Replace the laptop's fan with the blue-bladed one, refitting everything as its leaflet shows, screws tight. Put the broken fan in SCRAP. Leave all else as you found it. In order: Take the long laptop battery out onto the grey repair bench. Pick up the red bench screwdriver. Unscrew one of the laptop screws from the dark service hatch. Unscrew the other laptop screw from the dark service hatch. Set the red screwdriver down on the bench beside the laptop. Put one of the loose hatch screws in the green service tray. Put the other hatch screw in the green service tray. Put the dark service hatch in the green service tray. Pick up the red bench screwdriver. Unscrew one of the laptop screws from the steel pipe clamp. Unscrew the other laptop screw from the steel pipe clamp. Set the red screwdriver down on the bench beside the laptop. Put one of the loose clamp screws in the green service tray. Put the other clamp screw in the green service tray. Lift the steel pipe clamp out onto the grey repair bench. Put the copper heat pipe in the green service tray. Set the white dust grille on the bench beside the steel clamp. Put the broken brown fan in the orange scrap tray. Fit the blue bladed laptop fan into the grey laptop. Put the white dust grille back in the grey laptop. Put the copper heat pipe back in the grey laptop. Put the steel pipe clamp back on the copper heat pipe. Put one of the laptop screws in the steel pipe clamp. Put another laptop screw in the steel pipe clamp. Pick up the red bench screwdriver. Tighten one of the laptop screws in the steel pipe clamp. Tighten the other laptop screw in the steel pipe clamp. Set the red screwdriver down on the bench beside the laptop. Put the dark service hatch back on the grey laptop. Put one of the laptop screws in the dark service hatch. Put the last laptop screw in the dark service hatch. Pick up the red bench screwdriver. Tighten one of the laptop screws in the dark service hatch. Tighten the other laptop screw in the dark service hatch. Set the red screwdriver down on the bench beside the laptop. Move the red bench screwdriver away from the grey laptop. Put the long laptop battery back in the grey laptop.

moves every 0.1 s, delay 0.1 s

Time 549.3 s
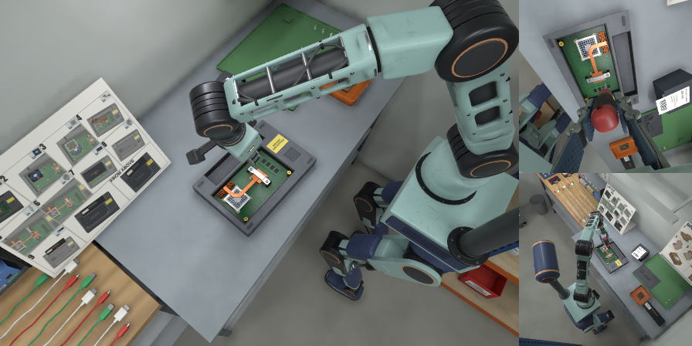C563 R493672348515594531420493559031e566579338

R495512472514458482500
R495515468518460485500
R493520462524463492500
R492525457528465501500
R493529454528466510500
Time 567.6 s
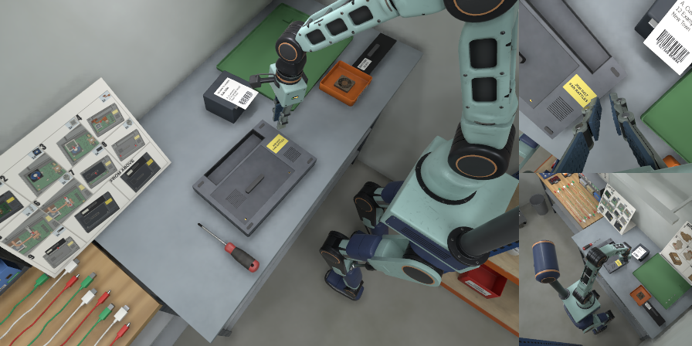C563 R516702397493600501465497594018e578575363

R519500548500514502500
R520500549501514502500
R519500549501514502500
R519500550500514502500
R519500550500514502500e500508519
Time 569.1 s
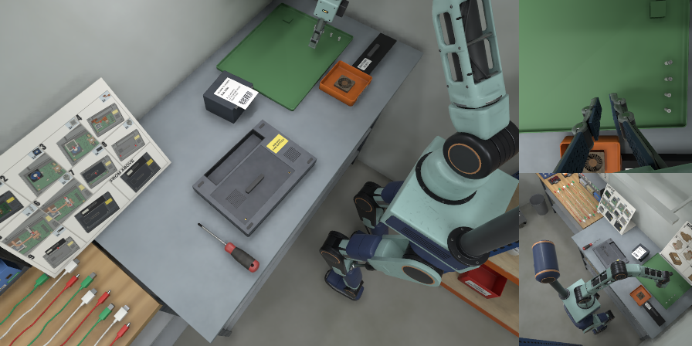C563 R548702478486599509543498590018e583592398

R519501549501515503500
R519505547501514502500
R516512541501512502500
R511517529501507501500
R505519514501503500500
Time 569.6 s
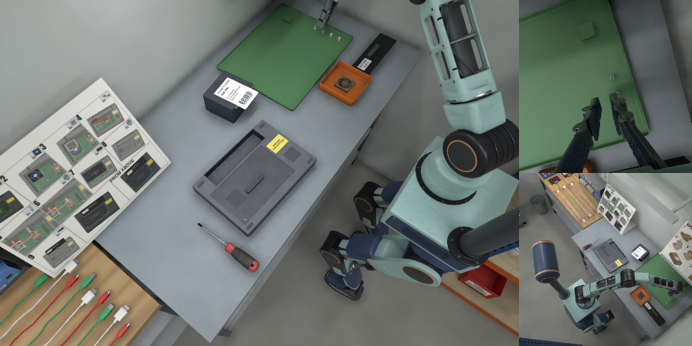C563 R559704503485598513565500576018e586607413

R501514503
hold
hold
R499500500
hold
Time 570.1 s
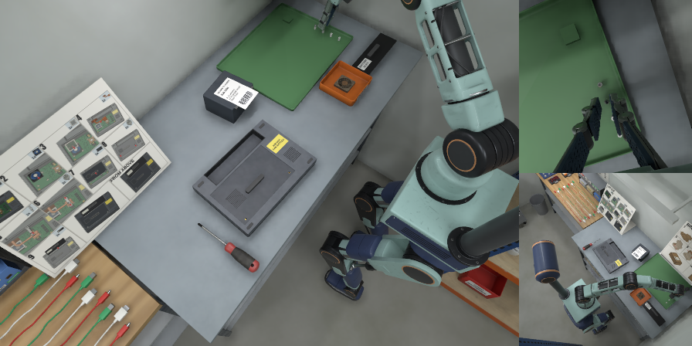C563 R560710507485598514567500574018e587612416

R500503500
R499506501
R499508502
R499508502
R500506500
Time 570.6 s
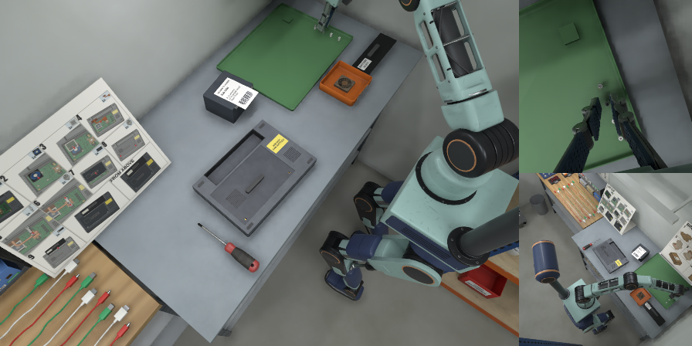C563 R560712507485598514567500574018e586613416

R500503500500500501500
hold
hold
R499500500500500500482
hold
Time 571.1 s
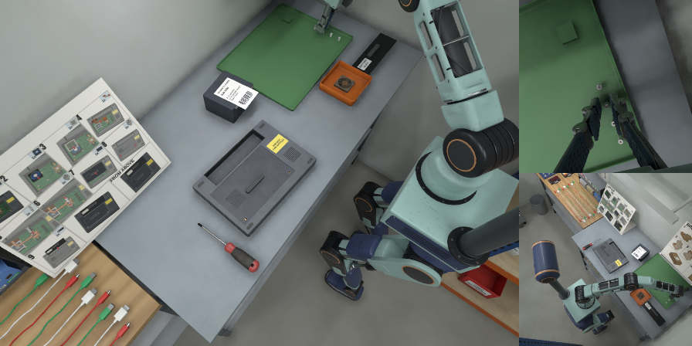C563 R560714507484598514567500574018e587614417

hold
hold
hold
hold
R500499500
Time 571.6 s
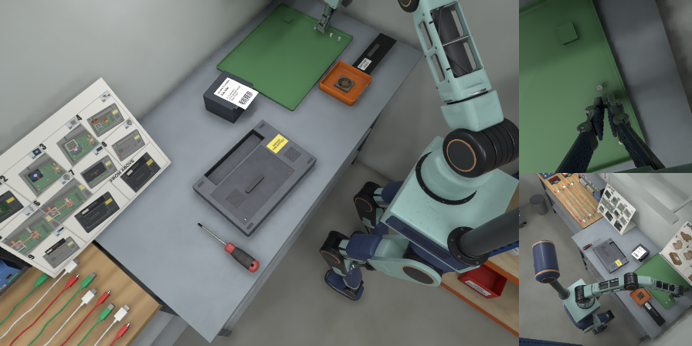C563 R560714507484598514567500574008e587614417

R500496500
R500496500
hold
hold
R500489499
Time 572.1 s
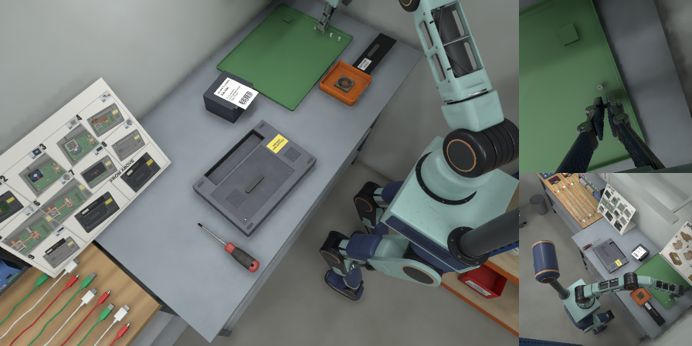C563 R560713507484598514567500574007e587614417

R500478496
R496474482
R491479465
R487487453e490461466
R487494448
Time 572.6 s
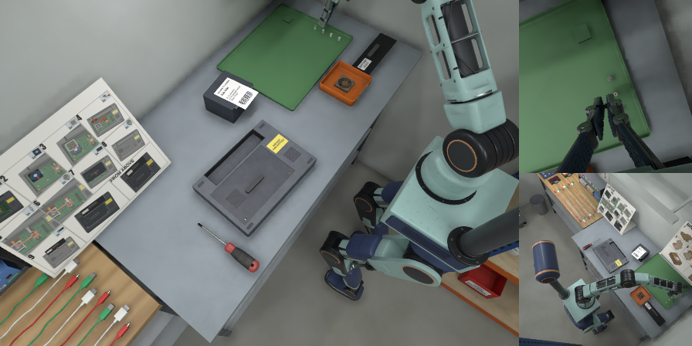C563 R558703500484598515567500574007e586603409

R487499447
R486500447
R486500446
R486500446
R486500446
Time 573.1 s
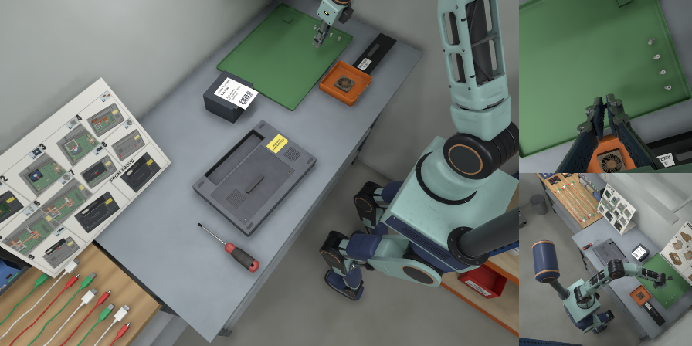C563 R550702471484598515567500574007e583585391

R486500447
R486500446
R487500447
R487500448
R487500448
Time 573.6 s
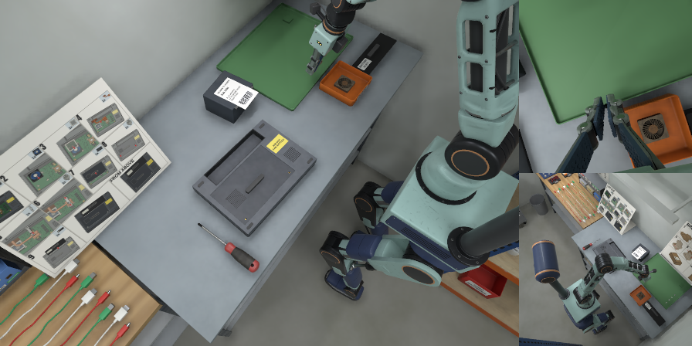C563 R542702442484598515567500574007e584575373

R486500446
R486500446
R486500447
R486500447
R487500448
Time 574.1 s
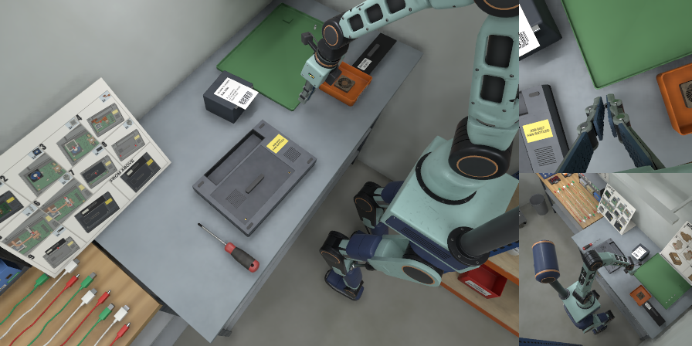C563 R535702413484598514567500574007e587570358

R486500447
R486500446
R486500447
R487500448500500499500
R487500448e499500478
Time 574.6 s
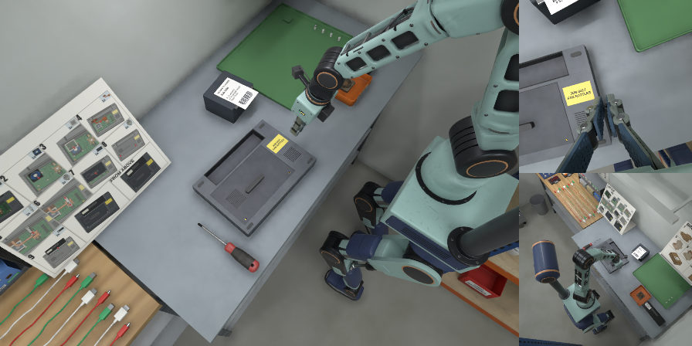C563 R527702384484598514567500574007e589568346

R486501448
R488503454
R492507469
R496510483
R498508493
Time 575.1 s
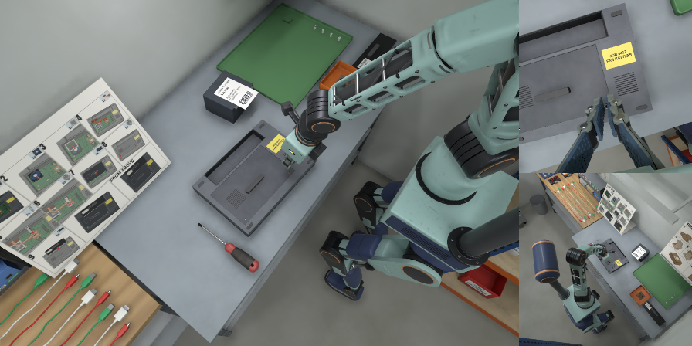C563 R521703359485598515567499574007e587568336

hold
hold
hold
hold
R500501501
R501502502
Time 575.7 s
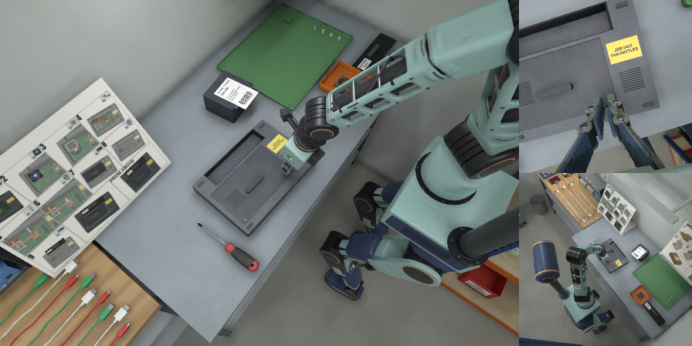C563 R520705358485598514567500574007e585569335

R501502502
R501502502
R501503502
R500504501
R500504500
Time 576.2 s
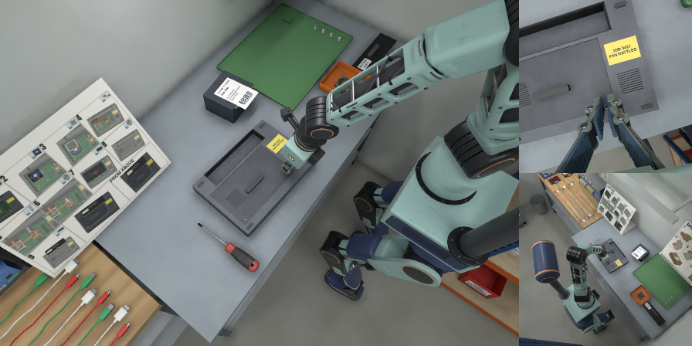C563 R521707359485598514567500574007e584569335

R500504499
R500505500
R500505500
R500500500
hold
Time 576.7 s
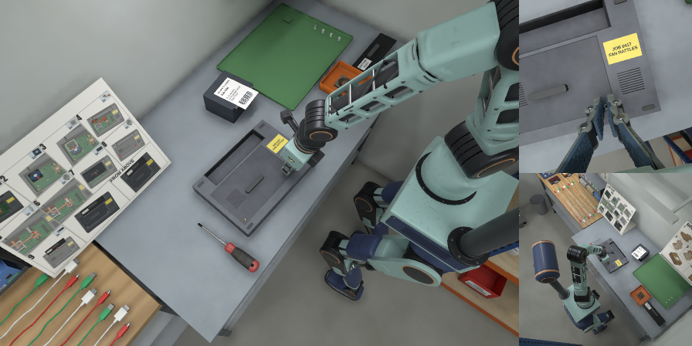C563 R521709358485598514567499574007e582570335

hold
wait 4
R500501500
hold
R499501501
R499501501
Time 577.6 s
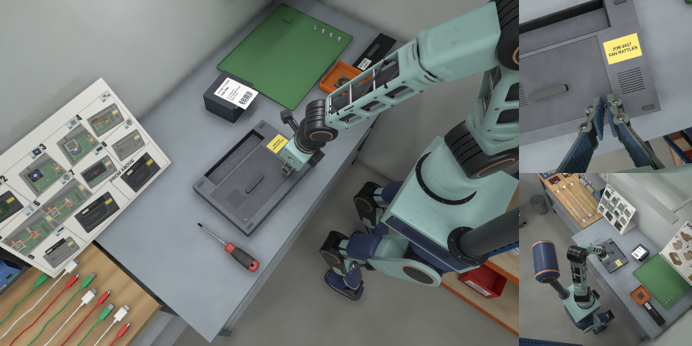C563 R521709358485598514567500574007e583570335

R499501500500500501500
hold
hold
R500500499
R500500500
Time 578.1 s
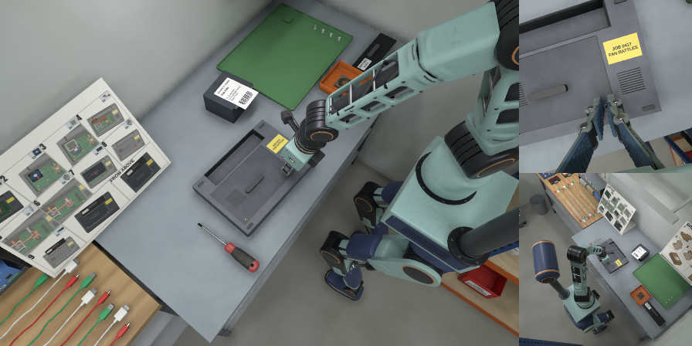C563 R521709358484598514567500574007e582570335

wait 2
R500500501
hold
R499500500
R499501500
R499502500
hold
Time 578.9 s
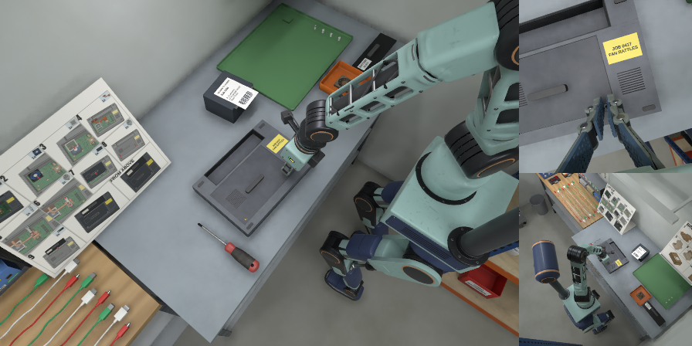C563 R521709358484598514567500574008e582570335

R499501500
hold
hold
R500500500
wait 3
R500500500500500500514
R500500500500500500510
hold
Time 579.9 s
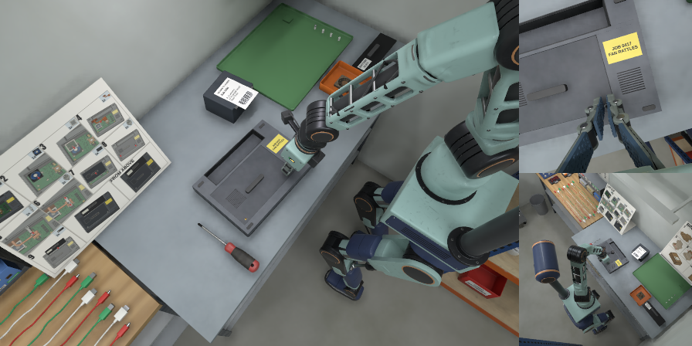C563 R521709358484598514567500574010e582570335

hold
R500497501
R500487503
R502481511
R506484529
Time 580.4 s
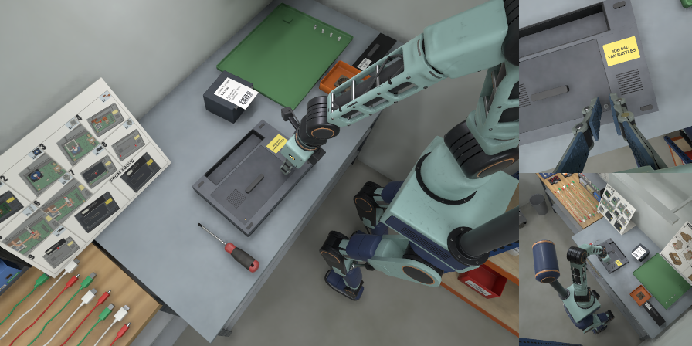C563 R521706359484598514567500574018e584569336

R509490546
R510495554
R512499555
R512501554501500500500
R511501554
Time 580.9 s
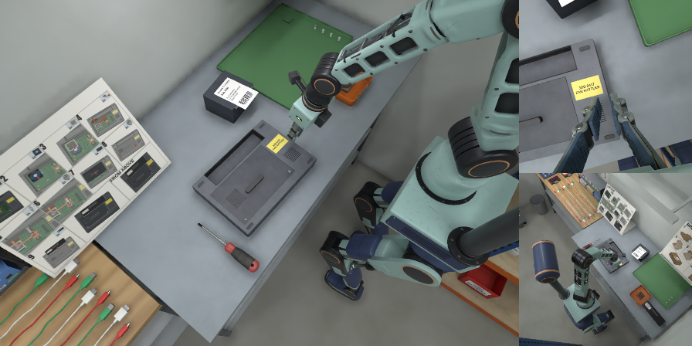C563 R526702385484598513567501574018e588568345

R511500555
R511500555
R511500554501500501500
R511500554
R512500555
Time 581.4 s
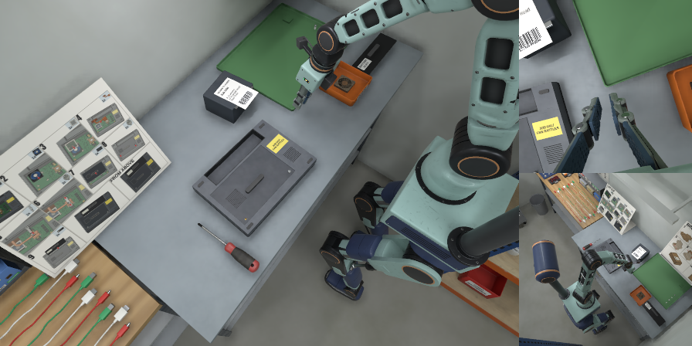C563 R532702415483598514567501574018e585570358

R511500555
R511500554
R511500555
R511500554
R511500555501500501500
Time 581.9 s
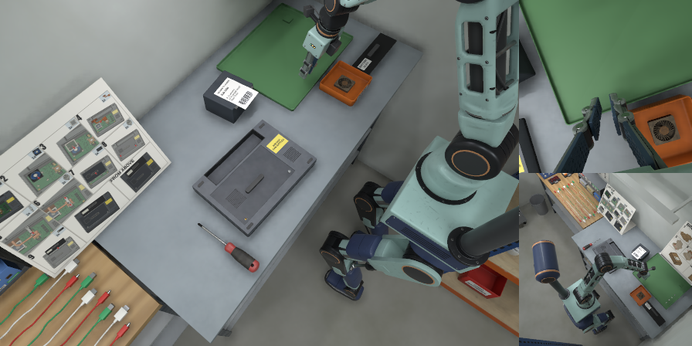C563 R539702445483598514567501574018e583576374

R511500555
R512500555e497519529
R511500554
R511500554
R512500555
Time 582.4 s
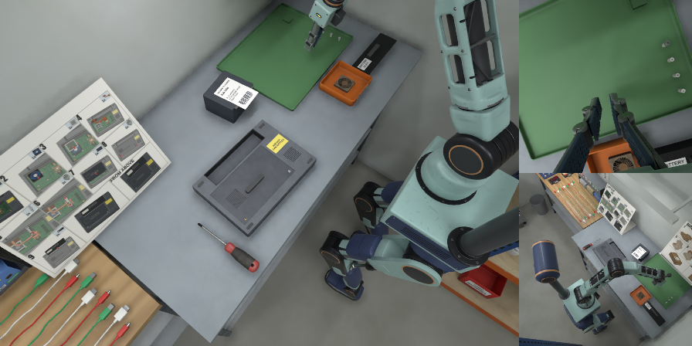C563 R545702475483597514567501575018e582587392

R511500555502500501500
R511501555
R511504554
R510510549
R507515539
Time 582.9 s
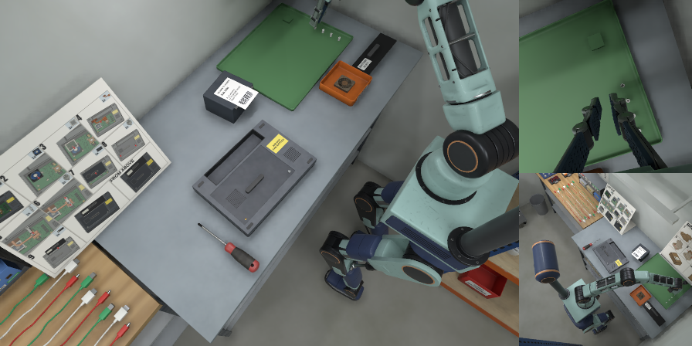C563 R552703504482597515567501575018e584605411

R503518521
R500516506
R499508501
hold
hold
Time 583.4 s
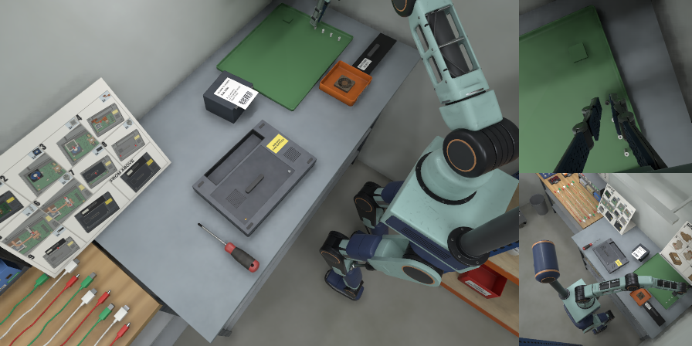C563 R553710512482597516567500575018e586618419

hold
R499504500
R499508501
R499509501
R500507501
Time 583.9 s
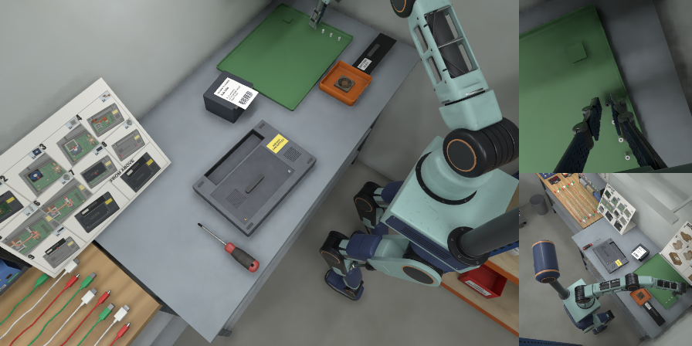C563 R553712512482597516567500575018e585619419

R500504501
R500501500
hold
R500500500500500500482
hold
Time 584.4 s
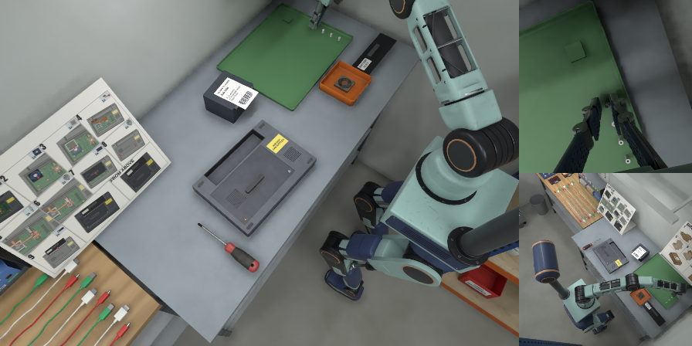C563 R553714512482597516567500575018e585620419

R500500500
hold
hold
hold
hold
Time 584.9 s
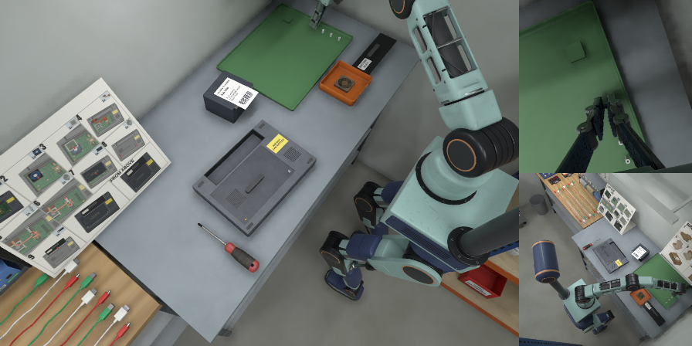C563 R553714512482597516567500575008e585620419

R500498500
R500496500
R500496500
hold
hold
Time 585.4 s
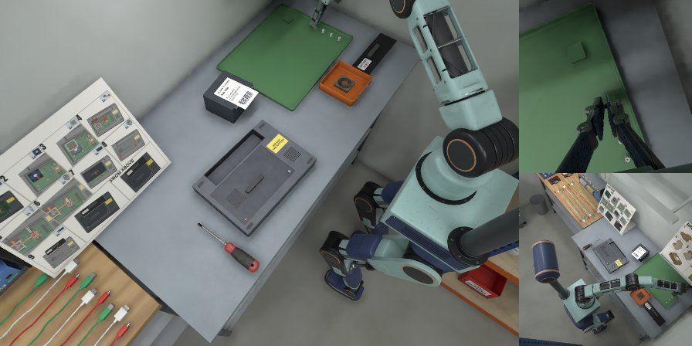C563 R553713512482597516567500575008e585620419

hold
R500489500
R499479497
R495474483
R490479467
R485485456
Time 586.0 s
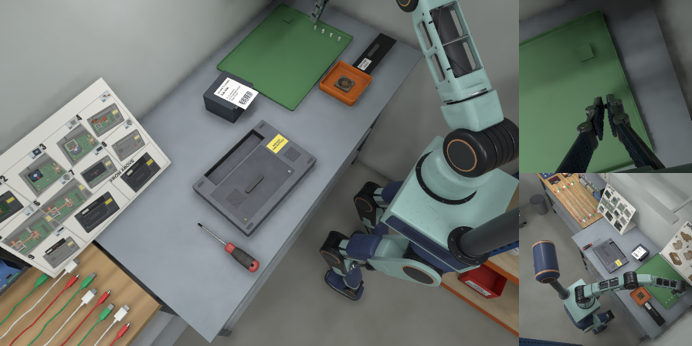C563 R551705508482597516567500574008e585614416

R483493450
R483499449
R484500449e491472467
R484500448
R483500448
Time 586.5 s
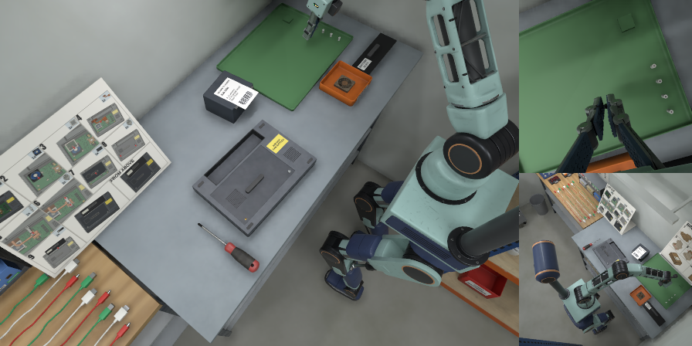C563 R542702481482597517567500574008e581593398

R483500449
R483500448
R483500448
R483500449
R483500449
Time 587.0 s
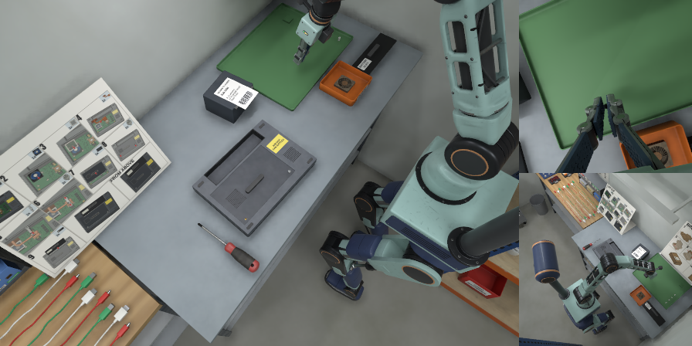C563 R533702452482597516567500574008e579582381

R483500449500500500500
R483500449
R484500449
R484500449
R483500448
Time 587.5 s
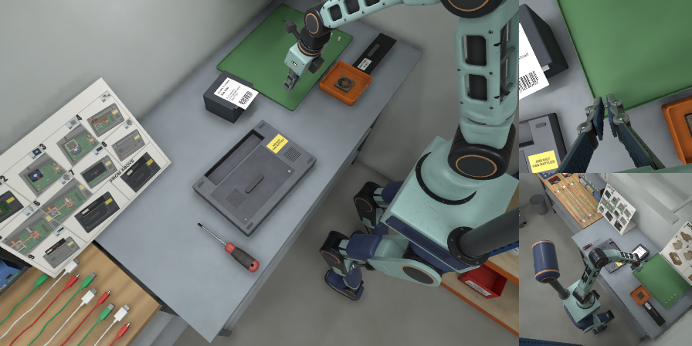C563 R524702425482597517567500574008e579575365

R482500448
R483500450
R484501450
R483500449
R483500449e497500472
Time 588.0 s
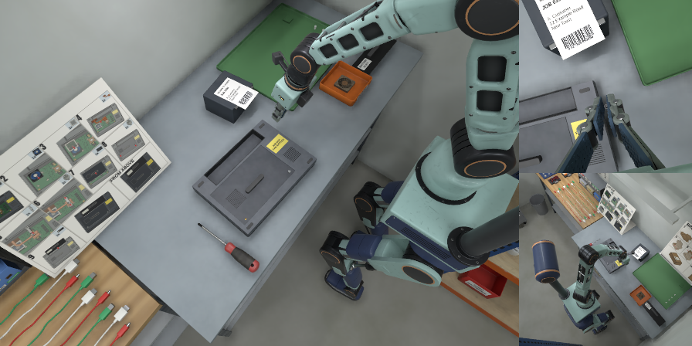C563 R514702396482597517567500574008e578572350

R483500449e496501472
R483500449e497501475
R483500450e497502477
R483500449
R483500449
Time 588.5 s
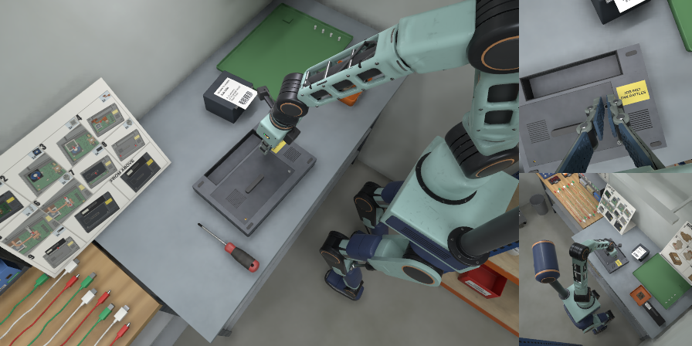C563 R505702369482597517567500574008e577573336

R483500449
R483500449500500500500
R483500448
R484501450
R484502452
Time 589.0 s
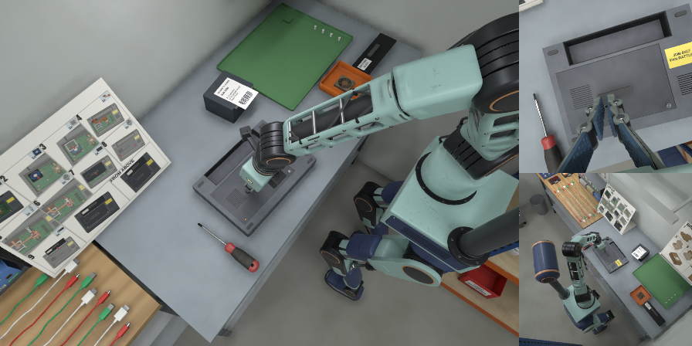C563 R495702340482597517567500574008e574576322

R485503455
R489506468
R494509484
R497507494
hold
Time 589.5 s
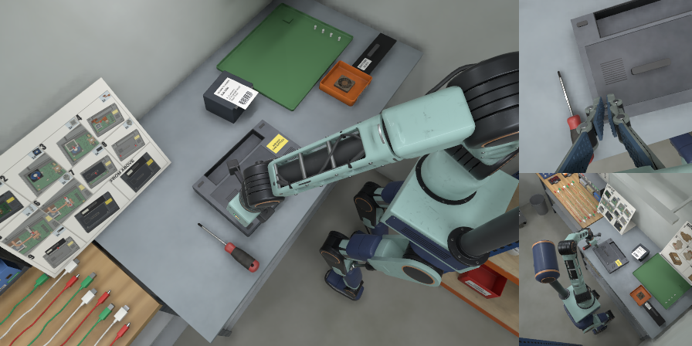C563 R489705323482597517567500574008e570581313

hold
hold
R501500500
R502501500
R502501501
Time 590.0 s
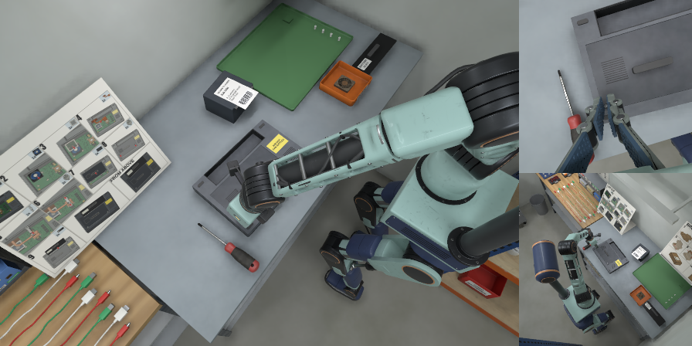C563 R490705323482597516567500574008e570581313

R503502501
R503502500
R502503500
R500504500
R500505500
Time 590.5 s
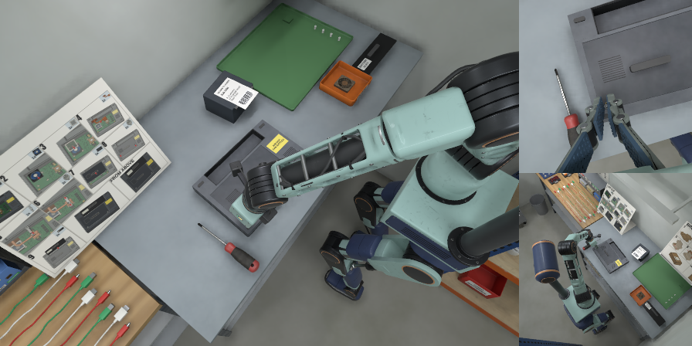C563 R491706323482597516567500574008e571581313

R500505500
R500505500
R500504500
R500504500
R500504501
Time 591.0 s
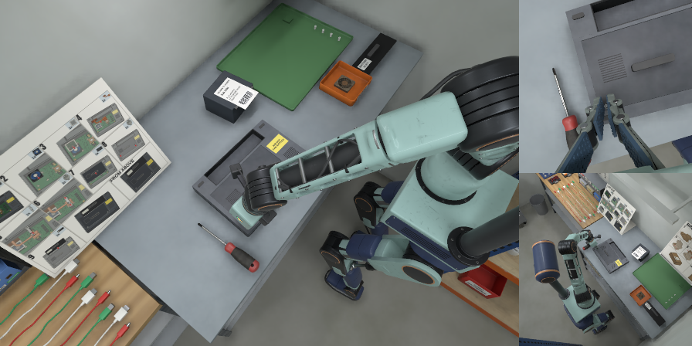C563 R491709323482597516567500574008e569582312

R500500500
hold
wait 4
R500501501
hold
hold
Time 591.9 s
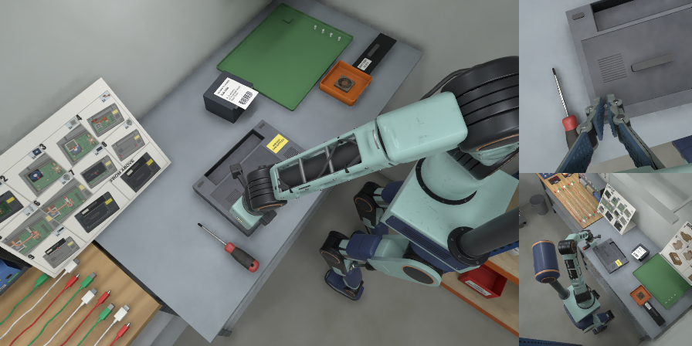C563 R491709323482597516567500574008e569582312

hold
hold
R500501499
hold
R501500499
hold
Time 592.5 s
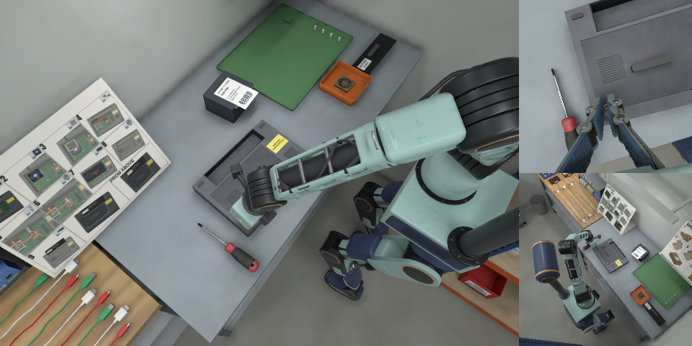C563 R491709324482597516567500574008e569583312

R501500500
hold
hold
R500500500
hold
R500501500
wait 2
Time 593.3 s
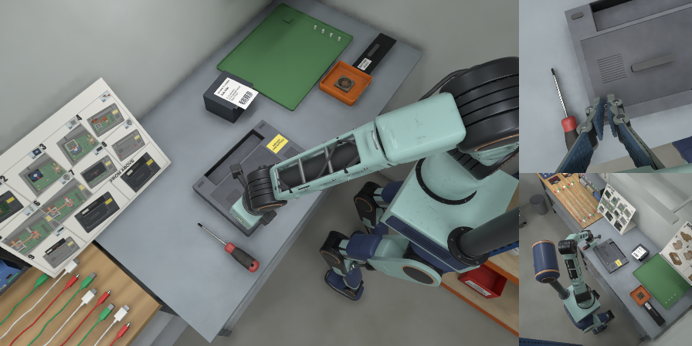C563 R491709324482597516567500574008e569583312

hold
R500500500500500500515
R500500500500500500510
hold
hold
R500497499498500498534
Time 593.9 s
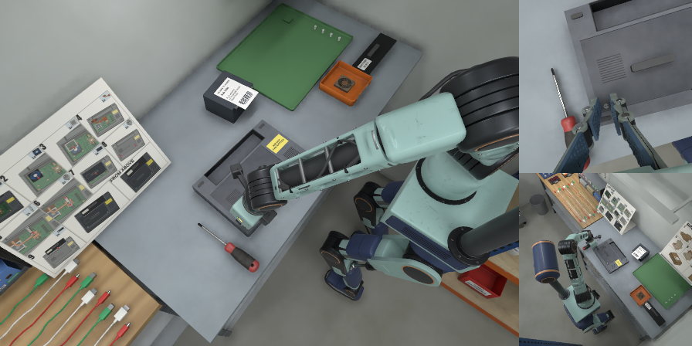C563 R491709324482597516567500574018e569583312

R500490499496500495500
R500484500494500493500
R500482500492500492500
R500482500492500492500
R501483499493500491500
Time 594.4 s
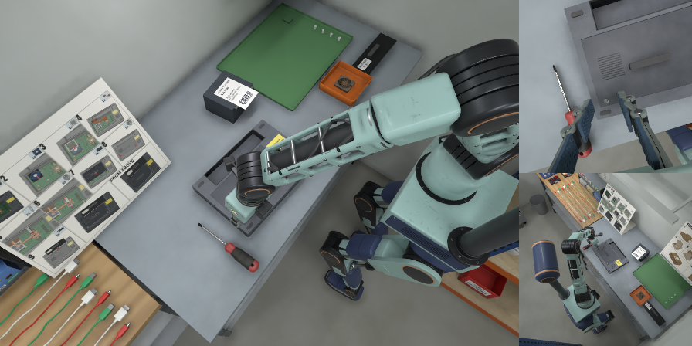C563 R491704323491599508567500574050e568581319

R501482499495496493500
R500481500497489497500
R500479500499477499500
R500480500501464499500
R499485499503456499500
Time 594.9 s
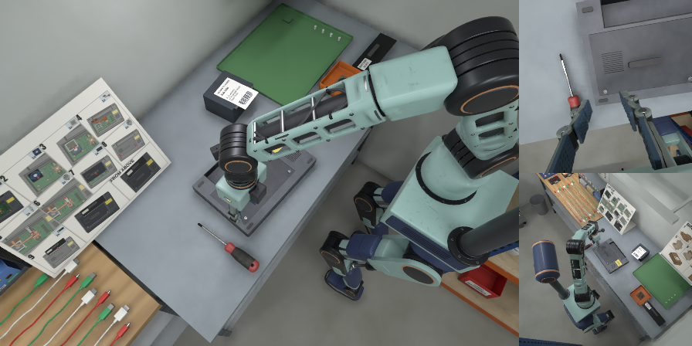C563 R491693323500600500552500585052e568579325

R499491499505454498500
R499494499507453497500
R499496499507453496500
R499498498508453494500
R499499498508453493500
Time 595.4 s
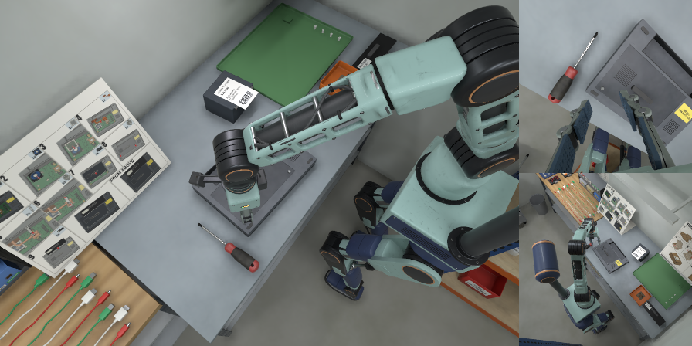C563 R491688322500599510469491595052e568579328

R498499497508454491500e495505494
R499499499509454490500
R499501497509454488500
R498500497510455487500
R498501497512456486500
